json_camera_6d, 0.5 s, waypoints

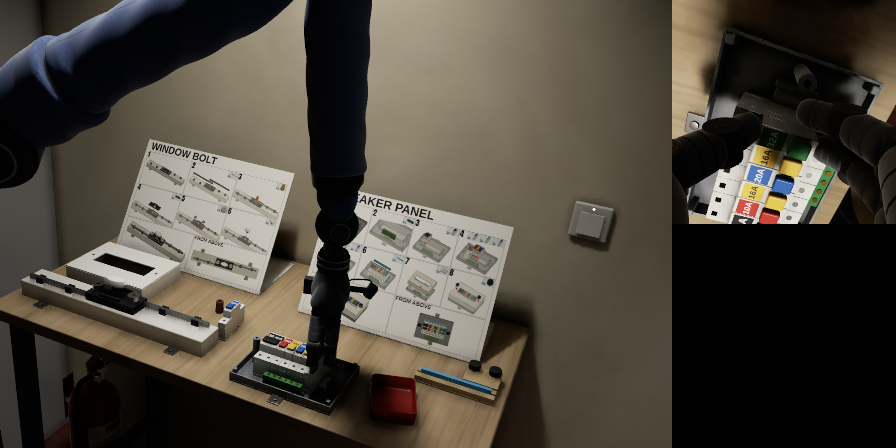R -22 243 1330, -9 92 39, -13 38 -92, 30, tips 0 -28 176, 15 18 175, -15 32 178. Base. Camera 829, 9 -91 -40
{"arm": {"position": [-0.022, 0.243, 1.330], "rotation": [0.987, 0.135, -0.090, -0.135, 0.376, -0.917], "gripper": 0.030, "thumb": [0.000, -0.028, 0.176], "index": [0.015, 0.018, 0.175], "middle": [-0.015, 0.032, 0.178]}, "base": [0.000, 0.000, 0.000]}

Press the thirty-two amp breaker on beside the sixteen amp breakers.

{"arm": {"position": [-0.022, 0.245, 1.331], "rotation": [0.987, 0.135, -0.090, -0.135, 0.376, -0.917], "gripper": 0.016, "thumb": [0.000, -0.016, 0.173], "index": [0.015, 0.018, 0.175], "middle": [-0.015, 0.014, 0.173]}, "base": [0.000, 0.000, 0.000]}
